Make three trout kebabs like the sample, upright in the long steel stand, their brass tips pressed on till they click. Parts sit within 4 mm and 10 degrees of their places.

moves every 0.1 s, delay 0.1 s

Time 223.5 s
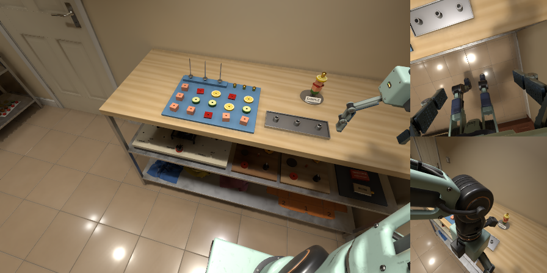C551 R608603334500600500596500470138e560503267

hold
B501501500
B505505500
B510510500
B515516500
B519520500
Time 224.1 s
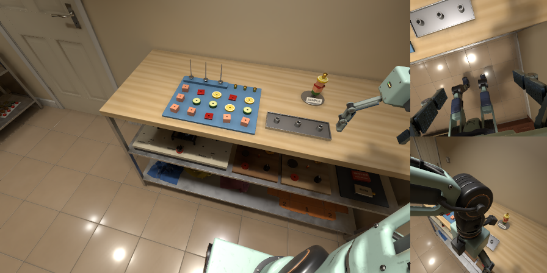C551 R608603334500600500596500470138e560503267

B523524500
B526527500
B530531500
B533534500
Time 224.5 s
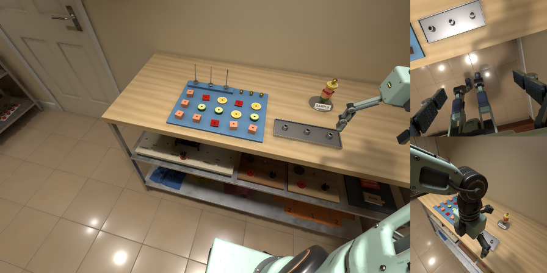C551 R608603334500600500596500470138e558503270

B534535500
B535536500
B535537500
B535537500
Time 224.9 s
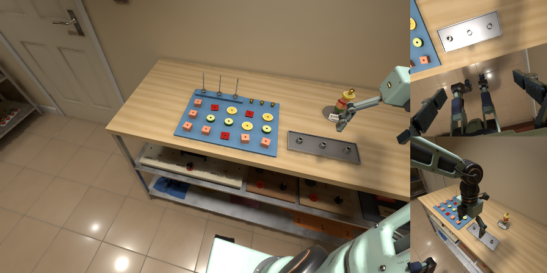C551 R608603334500600500596500470138e558503270

B534536500
B533534500
B531532499
B528529499
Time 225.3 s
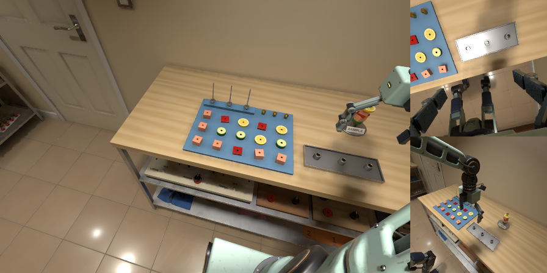C551 R608603334500600500596500470138e559503269

B525526500
B521522501
B517517500
B512512500
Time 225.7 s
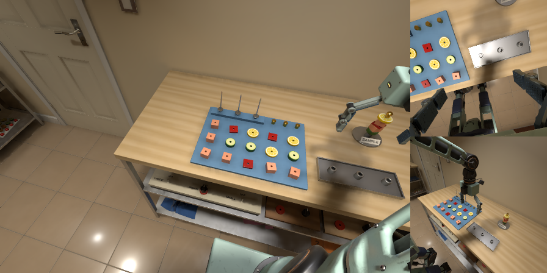C551 R608603334500600500596500470138e560503268

B507508500
hold
hold
hold
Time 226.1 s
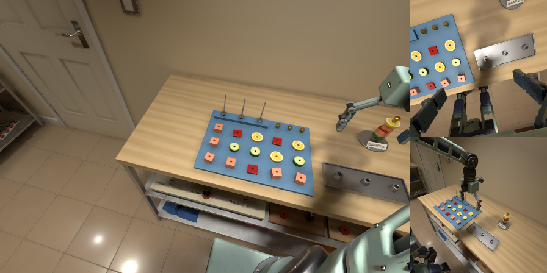C551 R608603334500600500596500470138e560503267

hold
hold
R492503510500500500460
R483506521500500500460
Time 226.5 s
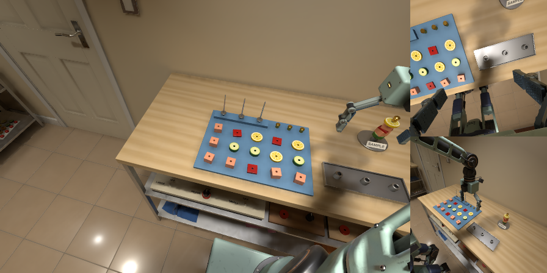C551 R608603334500600500596500470138e560503267

R474510533500499500460
R468511540500499500460
R466512543500500500460
R466512544501500500460
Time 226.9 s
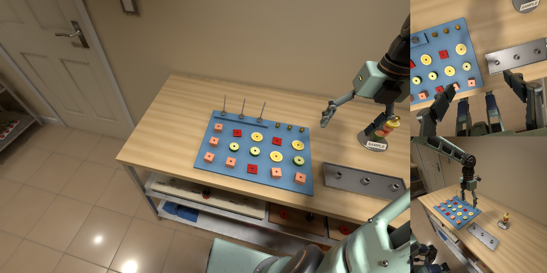C551 R598607347500600500596500471101e562506274

R465513544501499500460
R465513543501499500460
R466512543501500500473
R466512542501500500500
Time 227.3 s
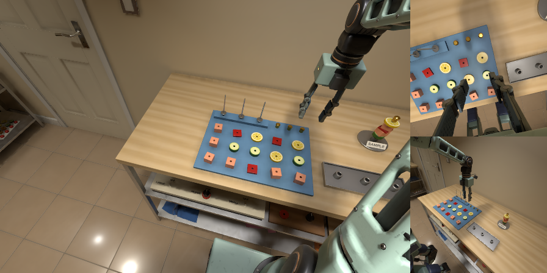C551 R582613368500600499596500472035e563513290

R466512542
R466512543
R466512543501499500500
R468512540
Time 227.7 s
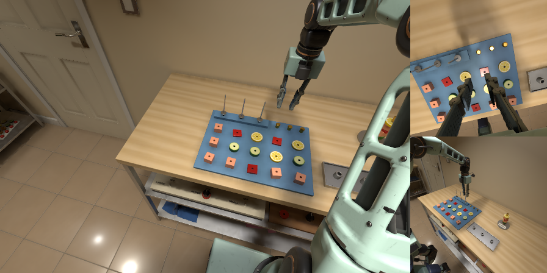C551 R567618387500600499596500472030e560523306

R474510532
R483507522
R492503511
hold
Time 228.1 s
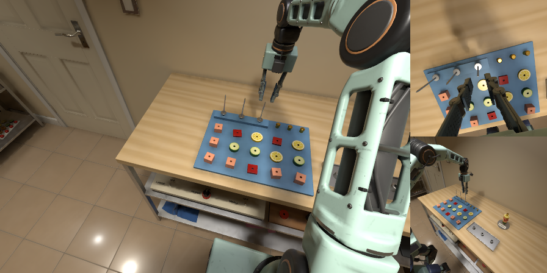C551 R558622399500600500596499473030e557530315

hold
hold
R503509499500500500490
R506520498
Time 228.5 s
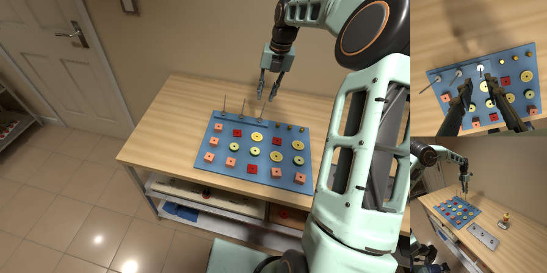C551 R557622399500600500596500473030e557530314

R505530499e508509505
R502532500
R501526500
R500516500
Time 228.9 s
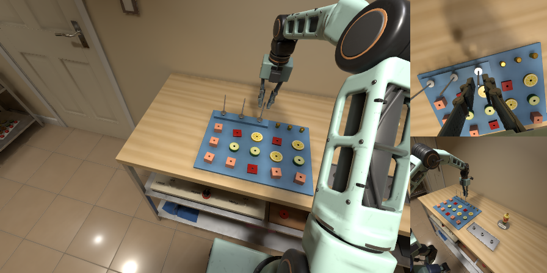C551 R559635399500600500596500473020e560534317

R499507500
hold
R500500500
hold
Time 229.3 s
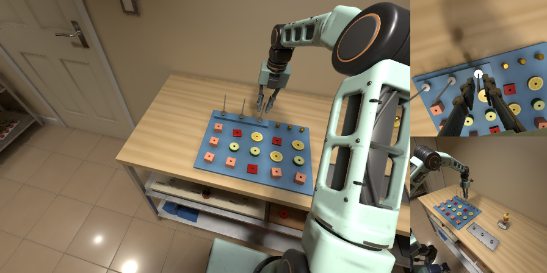C551 R559638399500600500596500473020e560535318

hold
hold
R500500500500500500480
hold
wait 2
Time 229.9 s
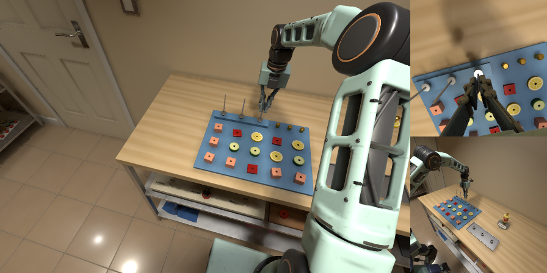C551 R559638399500600500596500473004e560535318

hold
hold
R501493499
R504482498
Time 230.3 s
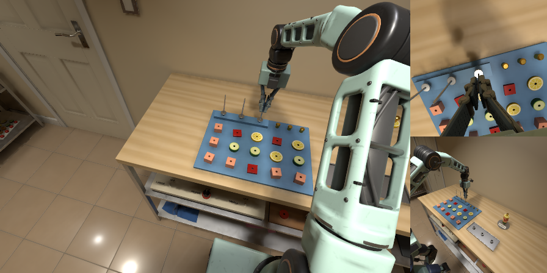C551 R559637399500600500596500473003e560534317

R514477490
R531482479
R542489471
R546496469
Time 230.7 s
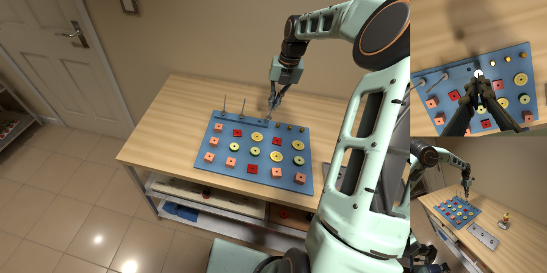C551 R570629391500600501596500473003e564527309

R546499468
R545500468
R545500469
R546500469
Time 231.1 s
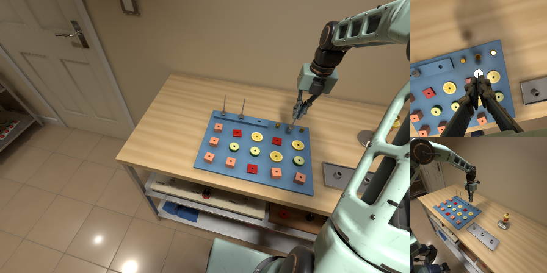C551 R588629379500600501596500473003e569523302

R546500469
R546500468e518496480
R545500468
R546501468
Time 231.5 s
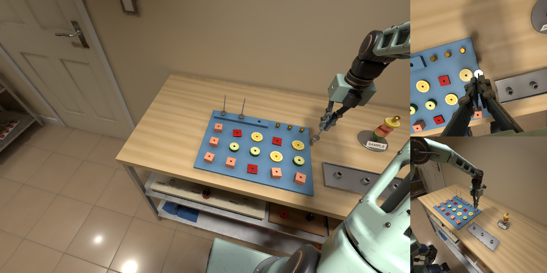C551 R610629363500600500596500473003e578520291

R545501469
R546500468
R546500468
R546500469
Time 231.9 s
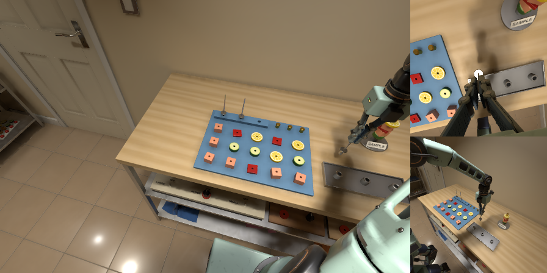C551 R629630349500600500596500473003e585520284

R546501469
R546500468
R545500468
R544500469
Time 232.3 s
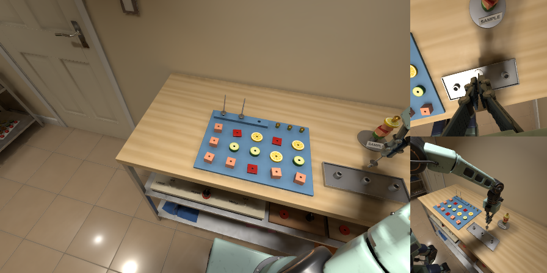C551 R649630335500600500596500473003e593524278

R539500473
R529500480e515509490
R518500488
hold
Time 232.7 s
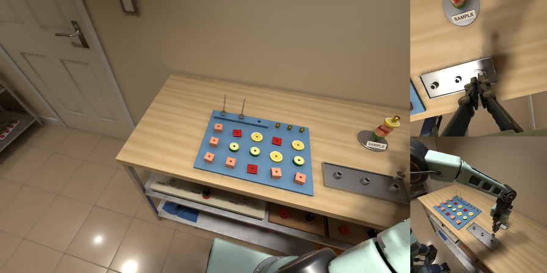C551 R662630326500600500596500473003e598527275

hold
hold
hold
R499501495
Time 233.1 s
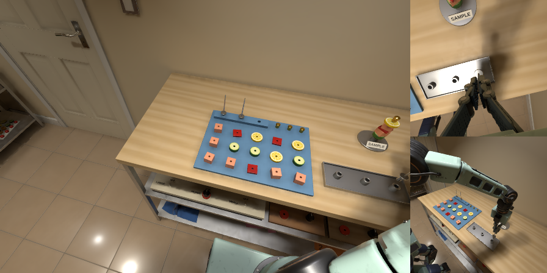C551 R662630325500600500596500473003e599527274

R497503490
R498505489
R498507493
R499508497
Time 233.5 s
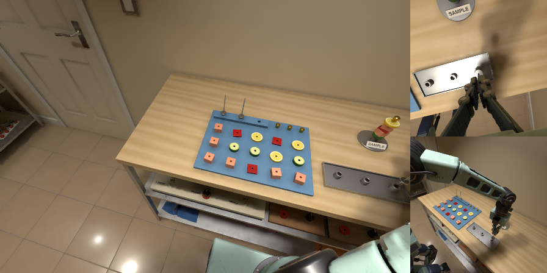C551 R662632322500600500596500473003e598526272

R500509499
R500510500
R500511500
R500510500
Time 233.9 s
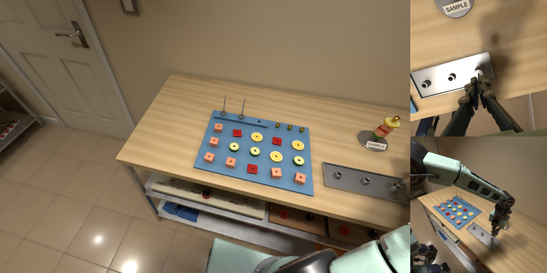C551 R661636321500600500596500473003e599527273

R500508500
R500505501
hold
hold
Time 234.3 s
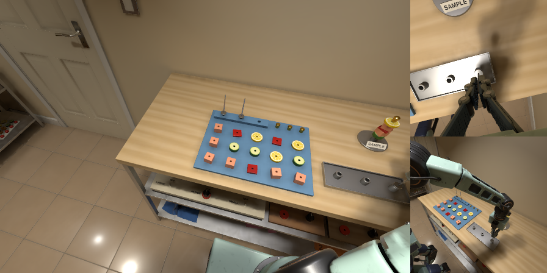C551 R661639322500600500596500473003e600528273

hold
R500500500500500500540
R500500500500500500540
R500500500500500500540
R500500500500500500539
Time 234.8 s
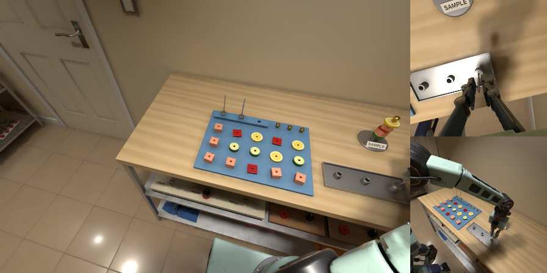C551 R661639322500600500596500473028e600528273

hold
hold
hold
hold
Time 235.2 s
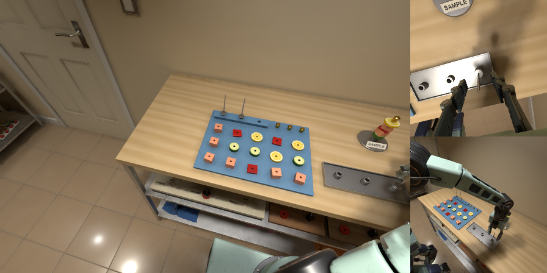C551 R661639322500600500596500473054e600528273

R500493500
R500480500
R494468502
R484461505
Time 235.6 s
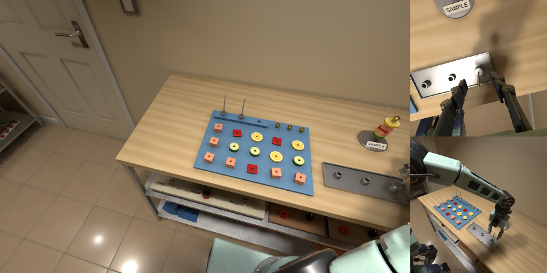C551 R661633322500600500596500473054e599527273

R470470510
R457491515
R450509518
R449517518
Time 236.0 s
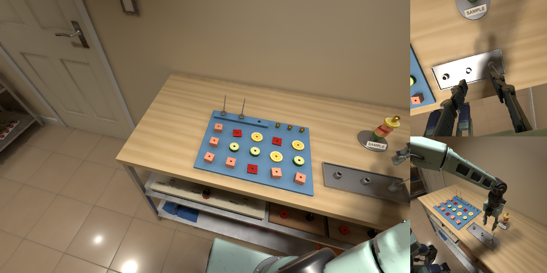C551 R647625327501600500596499473054e589518272

R451518517
R451520518
R451520518
R450521517
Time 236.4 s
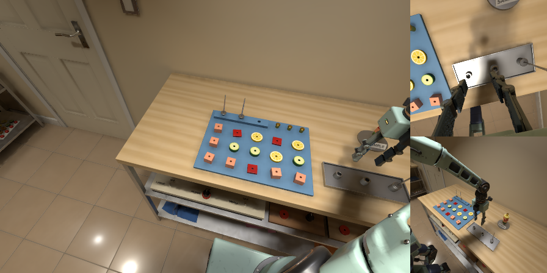C551 R625633335501600500596499472054e581515276

R451520517e491500511
R450521517
R451521517
R451520518
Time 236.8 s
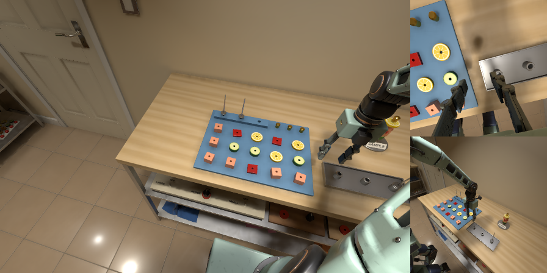C551 R604642342501600500596499472054e576514281

R458517515
R469513511
R482508506
R492503502
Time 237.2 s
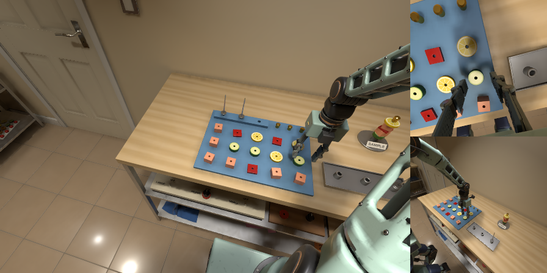C551 R588649348501600500596499472054e572515289

hold
hold
hold
R501508501
R502516501
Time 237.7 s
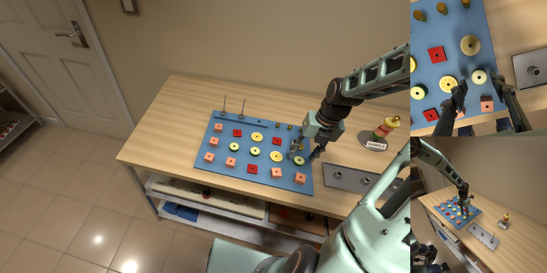C551 R587649349500600500596500472054e572516290

R502517500
R501512500
R500506500
R500503500
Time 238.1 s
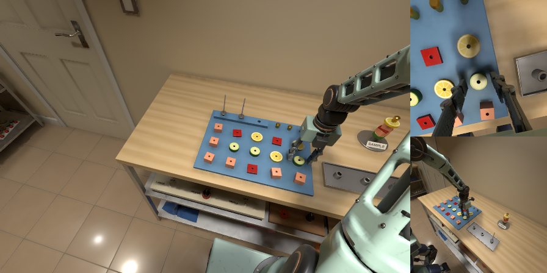C551 R587655349500600500596500473054e573519293

hold
hold
R500499500500500500482
hold
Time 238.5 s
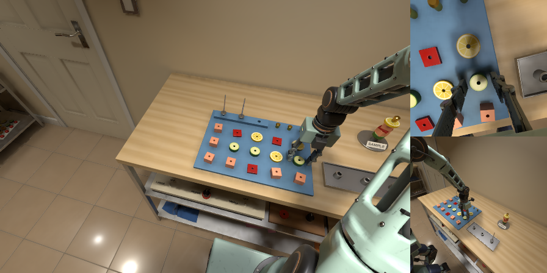C551 R587656349500600500596500473054e573519293

R500500500
hold
R501499499
R505491498
